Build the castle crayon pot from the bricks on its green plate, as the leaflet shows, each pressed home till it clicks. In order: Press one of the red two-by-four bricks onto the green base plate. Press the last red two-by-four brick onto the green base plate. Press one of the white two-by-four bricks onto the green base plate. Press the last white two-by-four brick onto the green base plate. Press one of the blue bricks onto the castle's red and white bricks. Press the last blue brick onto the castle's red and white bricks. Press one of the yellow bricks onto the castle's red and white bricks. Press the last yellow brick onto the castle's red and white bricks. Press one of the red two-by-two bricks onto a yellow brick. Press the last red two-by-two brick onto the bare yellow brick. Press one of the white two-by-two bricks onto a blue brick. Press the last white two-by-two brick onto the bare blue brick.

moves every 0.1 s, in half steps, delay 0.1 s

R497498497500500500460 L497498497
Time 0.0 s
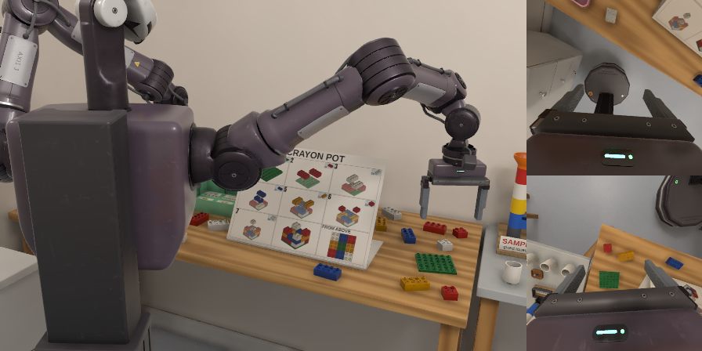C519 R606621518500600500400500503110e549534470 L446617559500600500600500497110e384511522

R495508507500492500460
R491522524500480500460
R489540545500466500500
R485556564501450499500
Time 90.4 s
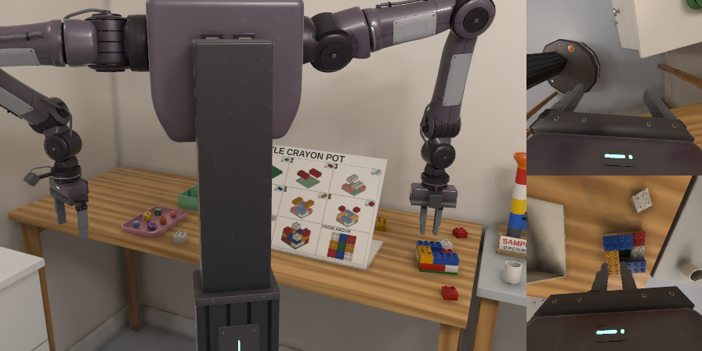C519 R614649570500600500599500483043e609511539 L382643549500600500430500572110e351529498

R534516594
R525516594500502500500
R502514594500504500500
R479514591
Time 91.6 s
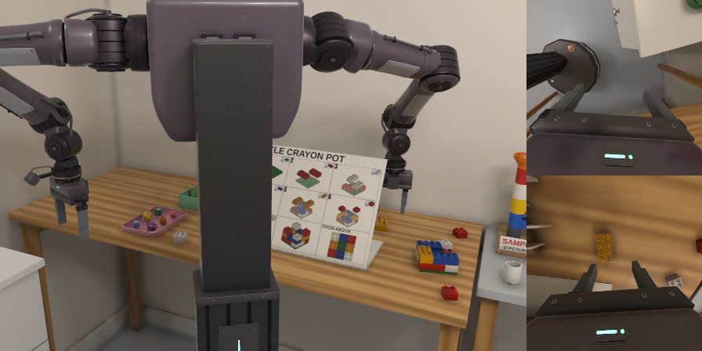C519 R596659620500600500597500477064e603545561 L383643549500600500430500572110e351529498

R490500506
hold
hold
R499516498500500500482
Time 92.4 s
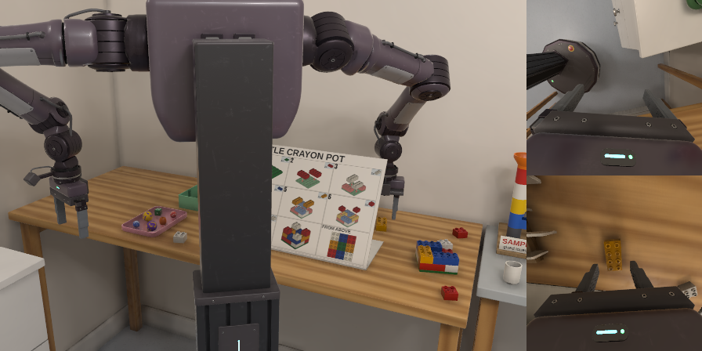C519 R594669622500600500597500477046e599551565 L383643549500600500430500572110e351529498

R499522498500502500474
R500510496
R501502497
R501502497
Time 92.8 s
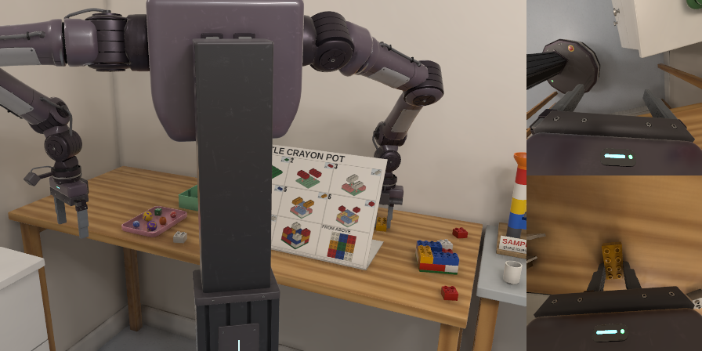C519 R594672622500600499597500476031e598553566 L383643549500600500430500572110e351529498

hold
hold
R501482497502498499500
R504458495
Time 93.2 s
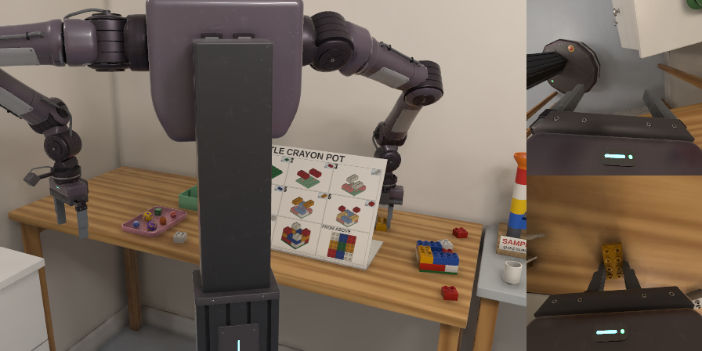C519 R594669622500600500597500477031e598552566 L383643549500600499430500572110e351529498

R519436482501498502500
R537430464
R556450446500498500500
R569474436
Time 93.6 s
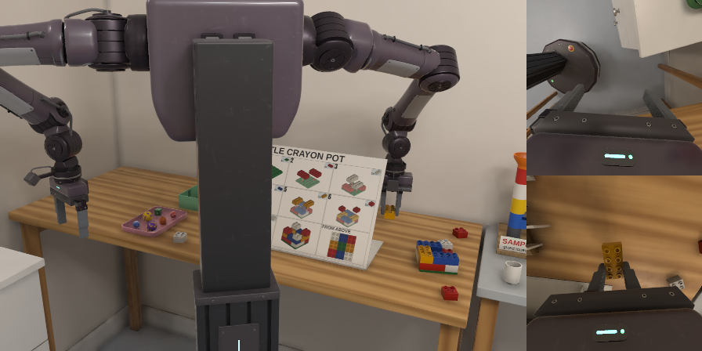C519 R602658615500600500598500478031e605540557 L383643549500600500430500572110e351529498

R572486430498498501500
R568488425
R559488419500498500500
R551488412
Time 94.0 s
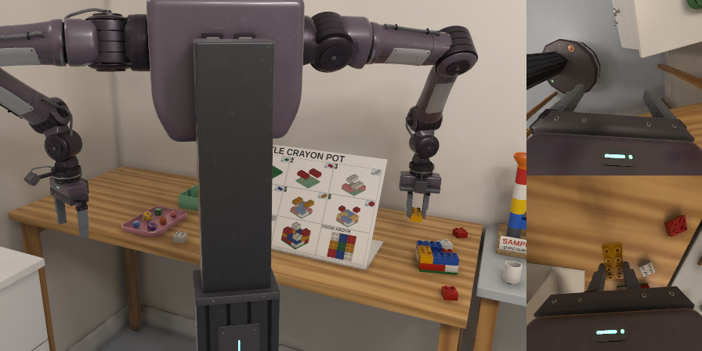C519 R619655596500600500598500480031e609530549 L383643549500600500430500572110e351529498

R539488405500498500500
R529486399500498500500
R521488397
R514492401500498500500
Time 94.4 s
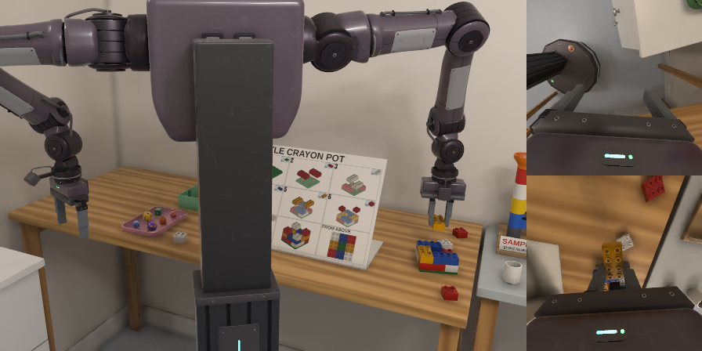C519 R624653577500600500598500481031e609517543 L383643549500600500430500572110e351529498

R510504418
R507518438500498500500
R505524465
R502522487
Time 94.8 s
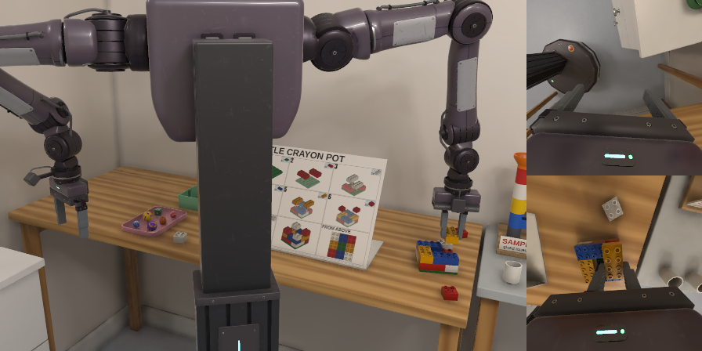C519 R626656563500600500598500483031e609515542 L383643549500600500430500572110e351529498

R501512497
hold
hold
hold
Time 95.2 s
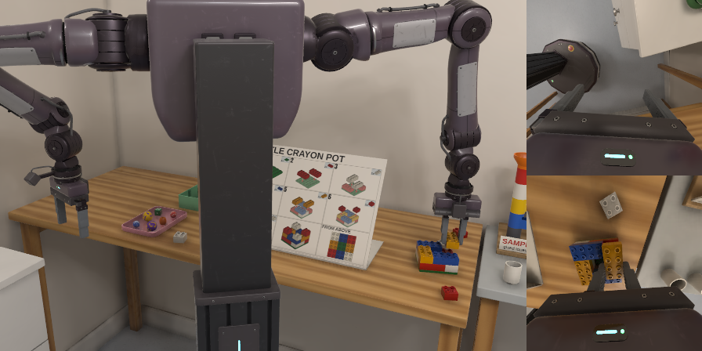C519 R626658563500600500598500482031e609517543 L383643549500600500430500572110e351529498

hold
R499510498500498500500
R497522499
R496524498502498499500
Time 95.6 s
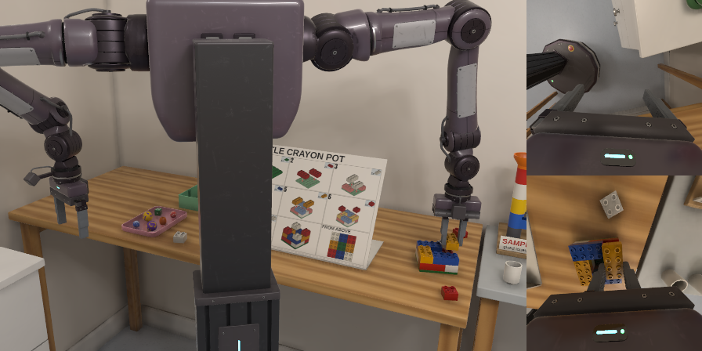C519 R626660563500600499599500483031e609519543 L383643549500600500430500572110e351529498

R495520496
R495514496
R496512498
R499510498
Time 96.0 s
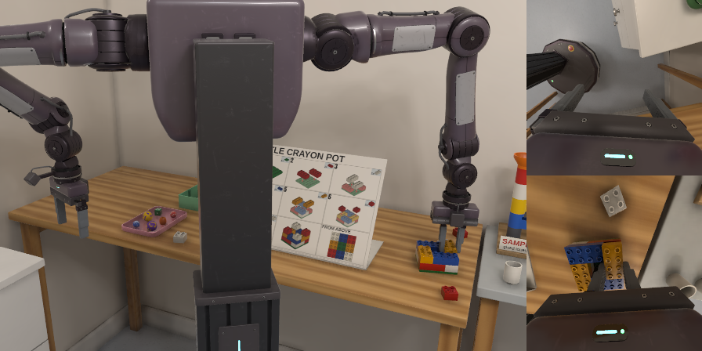C519 R626664563500600500599500484031e609522544 L383643549500600500430500572110e351529498

R499508498
hold
hold
hold
R499502498501500502510
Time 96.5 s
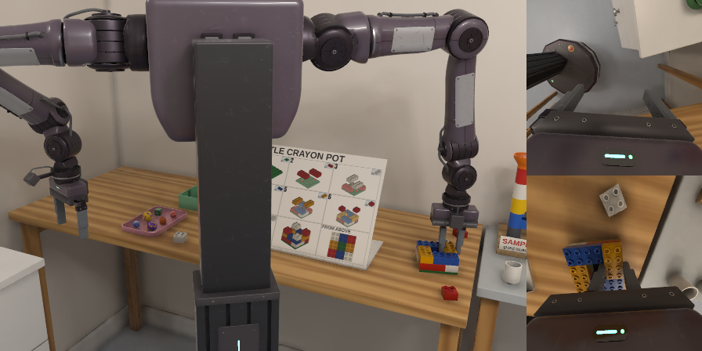C519 R626665563500600500599500484031e609523545 L383643549500600500430500572110e351529498

R499500498
hold
hold
hold
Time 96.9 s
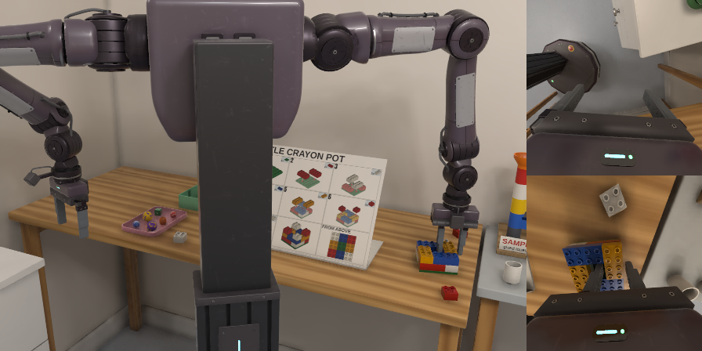C519 R626665563500600500599501484041e609523545 L383643549500600500430500572110e351529498

R499494498
R499476498
R498462501500500500485
R502474511
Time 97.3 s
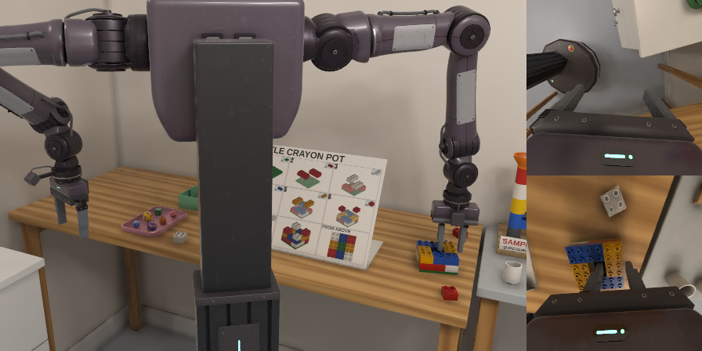C519 R626660563500600500599500484041e609519543 L383643549500600500430500572110e351529498

R501492518
R502500515
hold
hold
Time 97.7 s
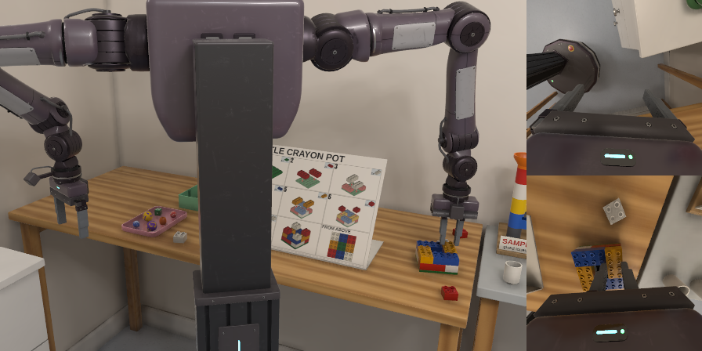C519 R626660566499600500599501484026e609519544 L383643549500600499430500572110e351529498

R500498496500500500488
hold
hold
hold
R499500498
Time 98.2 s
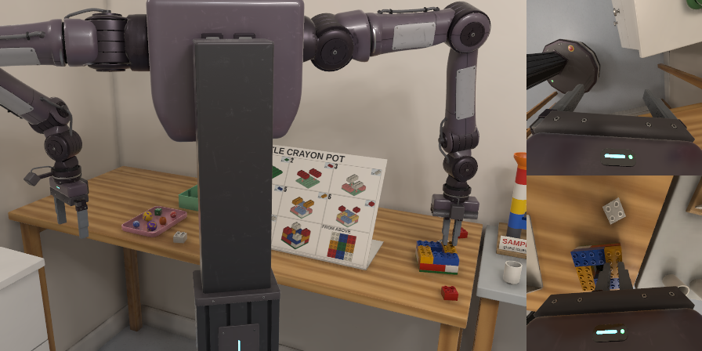C519 R626660566499600500599501484014e609519544 L383643549500600500430500572110e351529498

R499504498
R499508498
R499510498
R499512498
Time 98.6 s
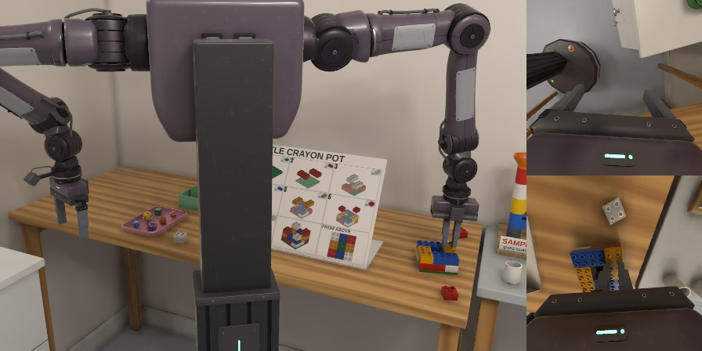C519 R626661566499600500599501484014e609520544 L383643549500600500430500572110e351529498

R499518498
R499522498
hold
hold
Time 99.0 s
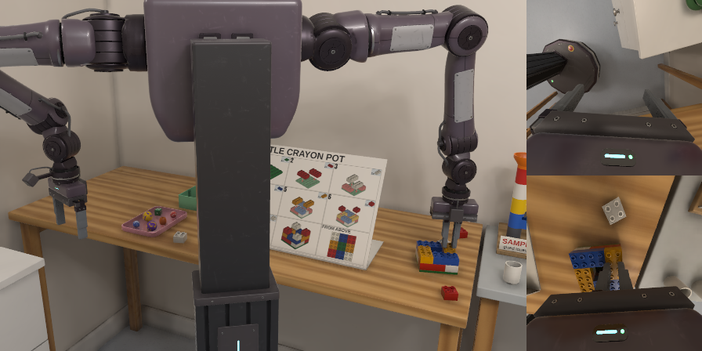C519 R626661566500600500599500484014e609521544 L382643549500600500430500572110e351529499

R499504498
R499492498
R499474498e500478484
R499456494500500500540
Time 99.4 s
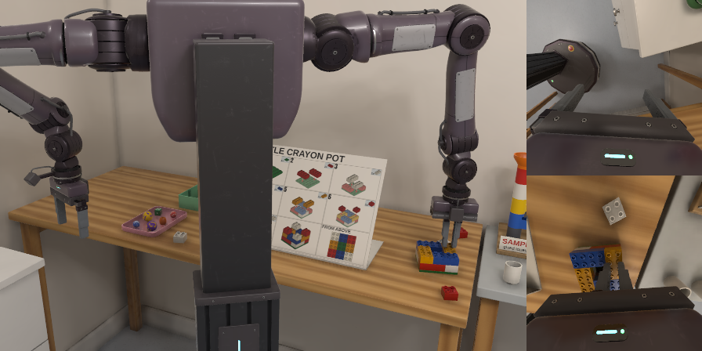C519 R626659566499600500599501484014e609519543 L383643550500600499430500572110e351529498

R491446477500498500540
R485448455500498500540
R479476433500498500540
R475508417500496500540
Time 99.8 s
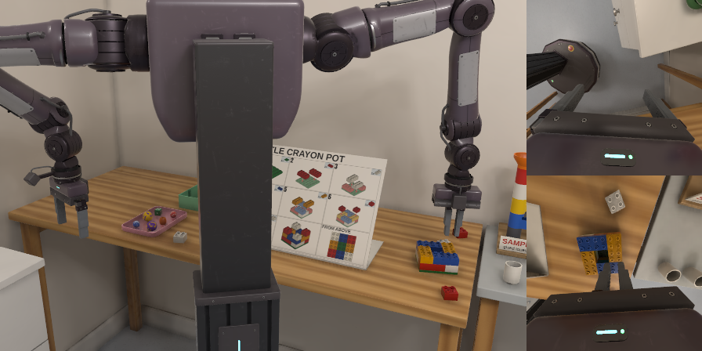C519 R623650557500600500599500485028e608509538 L382643549500600500430500572110e351529498

R473522411500496500537
R472522410500496500500
R473522411500496500500
R474520413500496500500
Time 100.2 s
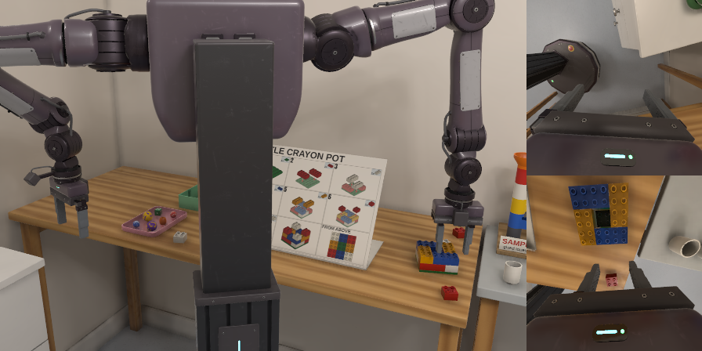C519 R618655537500600500599500488063e608510539 L383643549500600500430500572110e351529498

R476518424500496500500
R480514438501496502500
R488508456
R494506474
